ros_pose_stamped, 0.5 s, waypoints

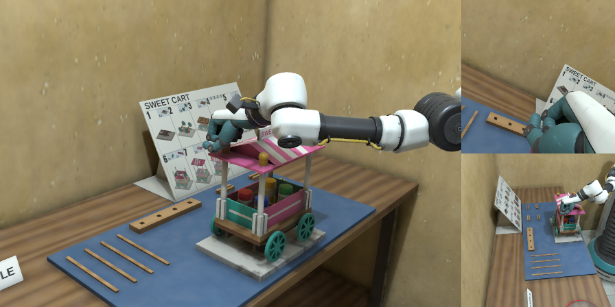R 693 -341 250, 26 -16 -95, 48 -84 27, 0, tips 35 65 102, 21 42 64, 6 40 62, -10 38 58, -22 37 54. Base. Camera 828 643 617, -16 -93 -34, -99 16 3
pose: {position: {x: 0.6926, y: -0.3408, z: 0.2498}, orientation: {x: 0.952, y: 0.263, z: 0.105, w: 0.114}}
gripper: {position: 0.0000}
thumb: {thumb_x: 0.0346, thumb_y: 0.0649, thumb_z: 0.1021}
index: {index_x: 0.0209, index_y: 0.0425, index_z: 0.0639}
middle: {middle_x: 0.0057, middle_y: 0.0405, middle_z: 0.0625}
ring: {ring_x: -0.0099, ring_y: 0.0380, ring_z: 0.0575}
little: {little_x: -0.0217, little_y: 0.0373, little_z: 0.0543}
base: {forward: 0.0000, left: 0.0000, turn_left: 0.000}

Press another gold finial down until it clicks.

pose: {position: {x: 0.6877, y: -0.3412, z: 0.2187}, orientation: {x: 0.954, y: 0.262, z: 0.102, w: 0.105}}
thumb: {thumb_x: 0.0347, thumb_y: 0.0651, thumb_z: 0.1023}
index: {index_x: 0.0209, index_y: 0.0419, index_z: 0.0646}
middle: {middle_x: 0.0056, middle_y: 0.0404, middle_z: 0.0647}
ring: {ring_x: -0.0099, ring_y: 0.0372, ring_z: 0.0589}
little: {little_x: -0.0217, little_y: 0.0379, little_z: 0.0548}
base: {forward: -0.0001, left: 0.0001, turn_left: 0.000}
